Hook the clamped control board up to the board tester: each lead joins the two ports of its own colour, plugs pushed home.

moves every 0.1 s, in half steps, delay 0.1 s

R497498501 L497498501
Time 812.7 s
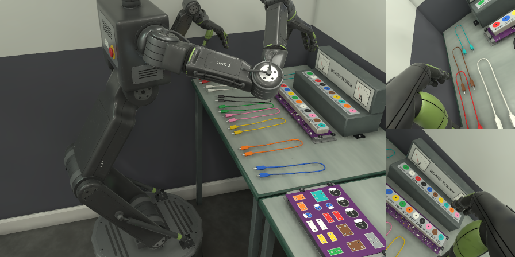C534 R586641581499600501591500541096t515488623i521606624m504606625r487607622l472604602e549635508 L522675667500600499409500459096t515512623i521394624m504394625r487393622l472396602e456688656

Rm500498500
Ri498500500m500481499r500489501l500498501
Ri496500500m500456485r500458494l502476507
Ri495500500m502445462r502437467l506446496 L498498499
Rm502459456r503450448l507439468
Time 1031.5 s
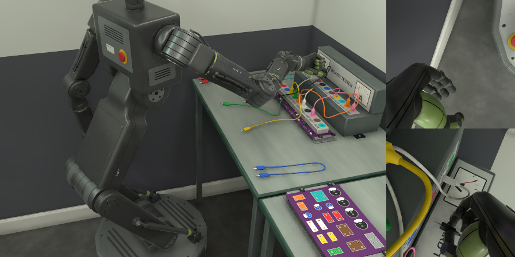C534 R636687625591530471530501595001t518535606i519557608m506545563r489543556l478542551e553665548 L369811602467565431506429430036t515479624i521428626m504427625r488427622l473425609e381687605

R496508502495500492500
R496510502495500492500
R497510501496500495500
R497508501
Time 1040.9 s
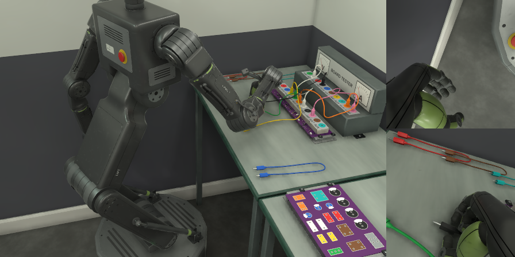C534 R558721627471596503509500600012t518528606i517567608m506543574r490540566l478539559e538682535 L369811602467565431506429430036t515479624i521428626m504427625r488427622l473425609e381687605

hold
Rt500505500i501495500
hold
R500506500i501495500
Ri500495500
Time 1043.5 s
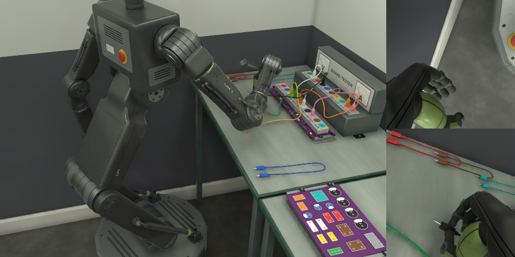C534 R563708623486599498515504599001t519535606i519557608m506545562r490542556l478542551e543678531 L369811602467565431506429430036t515479624i521428626m504427625r488427622l473425609e381687605

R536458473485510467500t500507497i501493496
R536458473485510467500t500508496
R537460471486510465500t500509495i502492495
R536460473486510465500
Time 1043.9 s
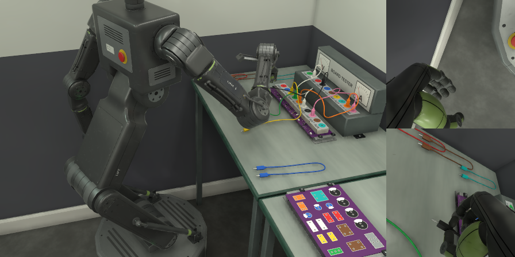C534 R572699617511599488524509597001t519535606i519557608m506545562r490543556l478542551e548674529 L369811602467565431506429430036t515479624i521428626m504427625r488427622l473425609e381687605

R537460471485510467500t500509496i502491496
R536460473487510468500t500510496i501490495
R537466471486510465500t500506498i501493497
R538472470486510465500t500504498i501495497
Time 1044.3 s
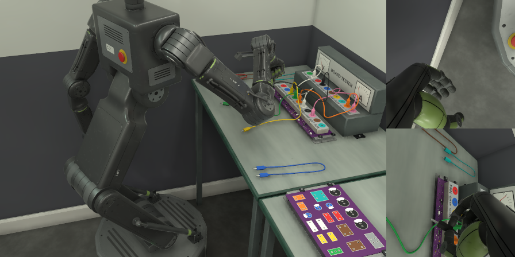C534 R581690610534591477534510593001t519535606i518557608m506545562r490543556l478542551e551670528 L369811602467565431506429430036t515479624i521428626m504427625r488427622l473425609e381687605

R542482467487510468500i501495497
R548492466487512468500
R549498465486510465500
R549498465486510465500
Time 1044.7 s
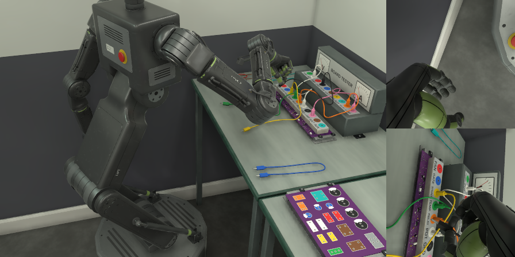C534 R590687603551580467543510590001t519534606i519556608m506545562r490543556l478542551e552668526 L369811602467565432506429430036t515479624i521428626m504427625r488427622l473425609e381687605

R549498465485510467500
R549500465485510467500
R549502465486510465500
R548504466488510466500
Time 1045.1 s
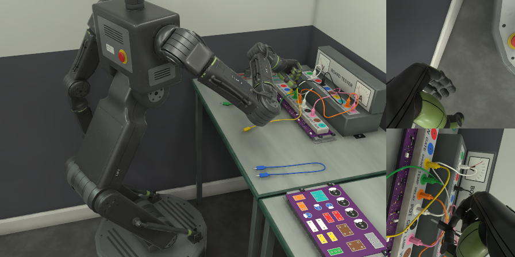C534 R603686594567558454553506585001t519534606i518556608m506545562r490543556l478542551e552667521 L369811602467565432506429430036t515479624i521428626m504427625r488427622l473425609e381687605

R542518475488510471500
R535540486491506477500
R525548497495504485500
R517542504496502491500
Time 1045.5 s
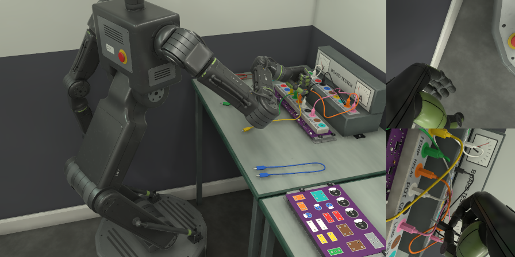C534 R611691589574541446559501581001t519534606i518556608m506545562r490543556l478542551e550669521 L369811602467565432506429430036t515479624i521428626m504427625r488427622l473425609e381687605

R508528505
R503512502498500499500
R500502500t499506498i501494497
Rt500507497i502493496
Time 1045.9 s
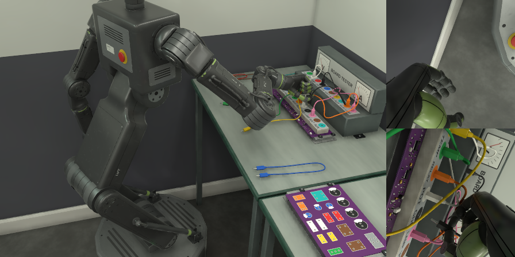C534 R613696589574537444560500580001t519534606i518556608m506545562r490543556l478542551e549671522 L369811602467565432506429430036t515479624i521428626m504427625r488427622l473425609e381687605

Rt500508496i502492495
Rt500509496i502491495
Rt500510495i501490494
R499500502498500499500t501514493i502486492m500500501
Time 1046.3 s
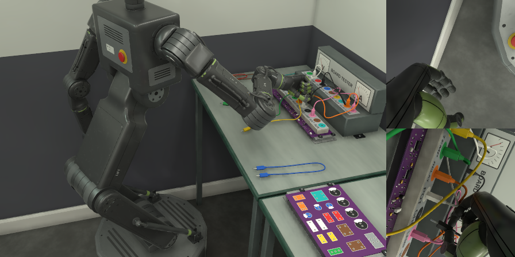C534 R613696589574538445560500580001t518535606i519557609m506545562r490543556l478542551e549671522 L369811602467565432506429430036t515479624i521428626m504427625r488427622l473425609e381687605

R499504502496500495500t501518489i503482488
R500510504492500490500t501514492i503486491
R500514504490500489500t500510495i502489494m500500499
R498512506489500491500t501512494i502488493
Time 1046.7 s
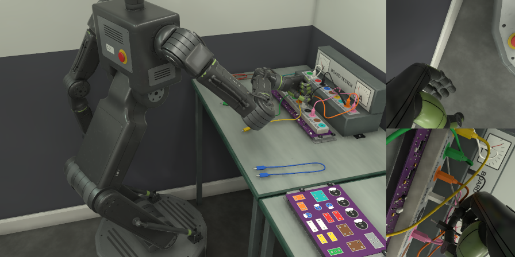C534 R613697590576532443560501580001t518535606i519556609m506545563r490543556l478542551e549672524 L369811602467565432506429430036t515479624i521428626m504427625r488427622l473425609e381687605

R498512503491500492500t501514492i503486491
R498512503493498493500t501516491i503484490
R498512503t502518489i503482488m500500501
R498512503t502520488i504481486
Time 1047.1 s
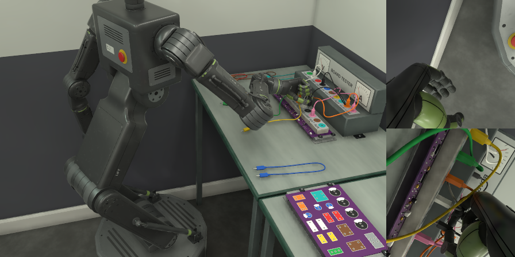C534 R613699590577524442560501580001t518535607i519556609m506545562r490543556l478542551e548673525 L369811602467565432506429430036t515479624i521428626m504427625r488427622l473425609e381687605

R497512501
R498510499
R500508500
R499510502
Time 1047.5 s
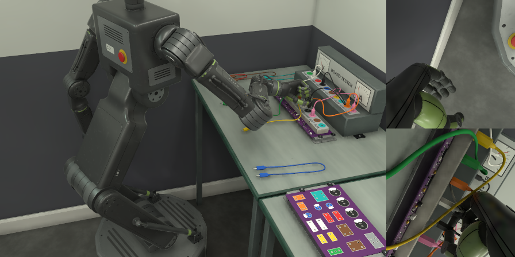C534 R613701590578524442560501580001t518535607i518556609m506545563r490543556l478542551e547674526 L369811602467565432506429430036t515479624i521428626m504427625r488427622l473425609e381687605

R497510501
R497510501
R497510501
R502500501500500500500
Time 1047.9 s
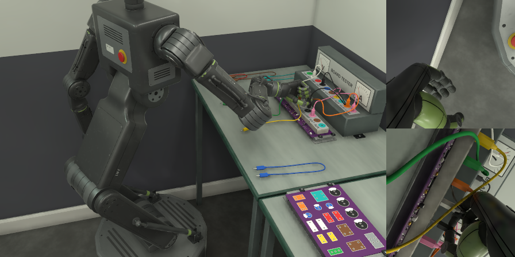C534 R613701590578524442560501580000t518535607i518556609m506545563r490543556l478542551e547674526 L368811602467565432506429430036t515479624i521428626m504427625r488427622l473425609e381687605

R501500498499500502500
hold
hold
hold
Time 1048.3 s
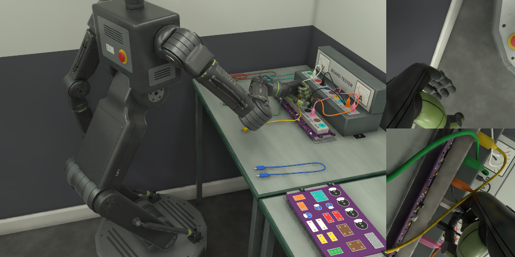C534 R613701590578524442560501580000t518535607i518556609m506545563r490543556l478542551e547674526 L369811602467565432506429430036t515479624i521428626m504427625r488427622l473425609e381687605

hold
hold
R498492499
R498486499
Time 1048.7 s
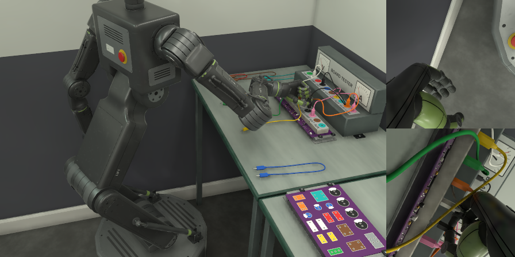C534 R613701590577524442560501580000t518535607i518556609m506545563r490543556l478542551e547674525 L369811602467565432506429430036t515479624i521428626m504427625r488427622l473425609e381687605

R498488499
Rt502518489i504482488
Rt501514492i503486491m500500499
Rt501510495i502489494r500500499
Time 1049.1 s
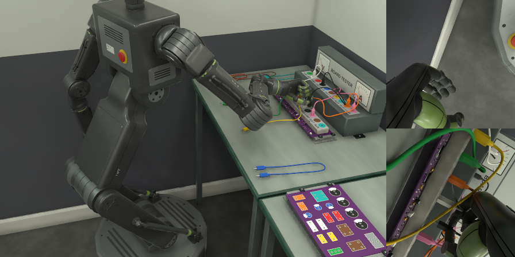C534 R613699590577524441560501580000t518535607i518556609m506545563r490543556l478542551e548673525 L369811602467565431506429430036t515479624i521428626m504427625r488427622l473425609e381687605

hold
R499498502
R498500503500500504500
R494500506498500506500
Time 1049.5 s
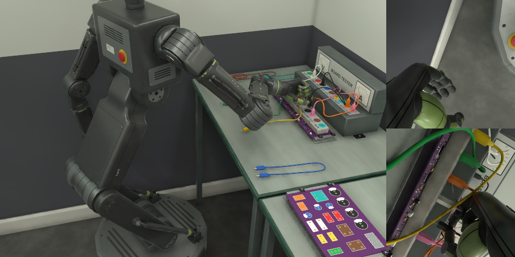C534 R613699590577524441560501580001t518535607i518556609m506545562r490543555l478542551e548673525 L369811602467565431506429430036t515479624i521428626m504427625r488427622l473425609e381687605

R494504506500500504500t501511494i503488493r500500501
R496506502m500500501
R497508501t501513493i503487491
R499508502t501515492i503485490
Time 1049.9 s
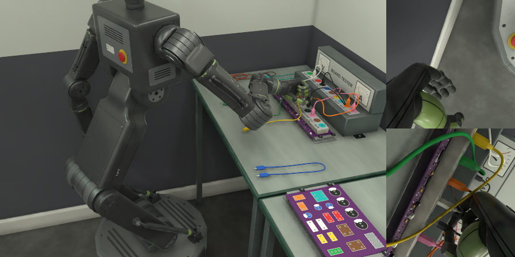C534 R612700591576526441560503580001t518535607i518556609m506545562r490543556l478542551e547674526 L369811602467565431506429430036t515479624i521428626m504427625r488427622l473425609e381687605

R499508502t502517490i504483488
R497508501t502519489i504482487
R497508501t502520487i504480485
R497508501
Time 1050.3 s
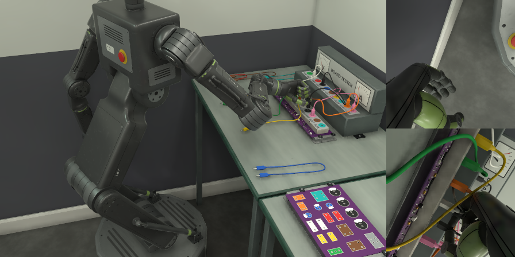C534 R612701591576526441560503580001t518535607i518557609m506545563r490543556l478542551e547674526 L369811602467565432506429430036t515479624i521428626m504427625r488427622l473425609e381687605

R497510501499498502500
R497510501
hold
hold
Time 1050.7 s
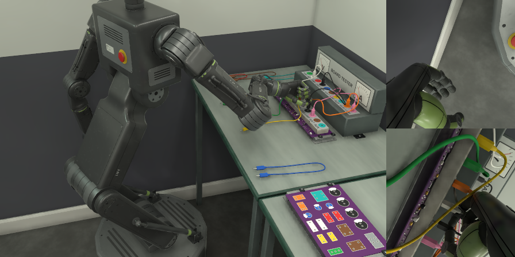C534 R613702591577527441560503580000t518536607i518557609m506545563r490543556l478542551e547674526 L369811602467565432506429430036t515479624i521428626m504427625r488427622l473425609e381687605

hold
R497506501511498509500t503523485i505478483
R499508502521498518500t504525482i506475480
R499510502526498519500t504526481i506475478
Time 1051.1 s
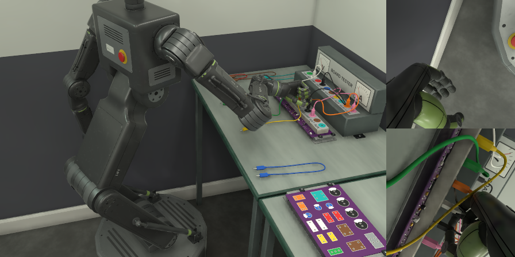C534 R613703590576533443560501580000t517536607i518557610m506545563r490543556l478542551e547674524 L369811602467565432506429430036t515479624i521428626m504427625r488427622l473425609e381687605

R496512502522498514500i507474478
R493514503516498508500
R492520502509498501500
R490524501507500497500
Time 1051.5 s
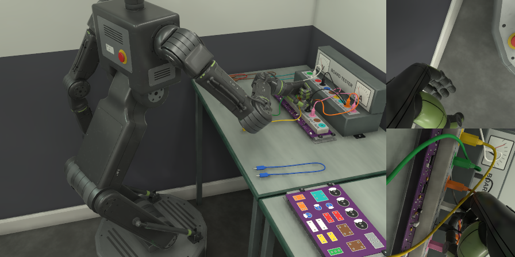C534 R613704590573546450559494580000t515536607i518557610m506545563r490543556l478542551e546674521 L369811602467565432506429430036t515479624i521428626m504427625r488427622l473425609e381687605

R489528498507500497500
R489528498
R488528497502498501500
R488528497
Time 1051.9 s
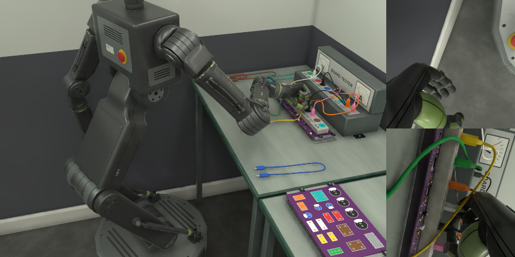C534 R612706590574546451559488580000t515537606i518558610m506545563r490543556l478542551e545675520 L368811602467565432506429430036t515479624i521428626m504427625r488427622l473425609e381687605

hold
hold
R493520500494498506500
R494512501493498507500
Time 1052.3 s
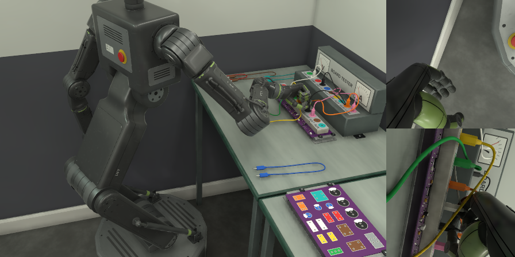C534 R612706590575546452559487580000t514538606i518559610m506545563r490543556l478542551e545675520 L368811602468565432506429430036t515479624i521428626m504427625r488427622l473425609e381687605

R496506502493498507500
R498500503491498506500
R500494504491498506500
R501488506
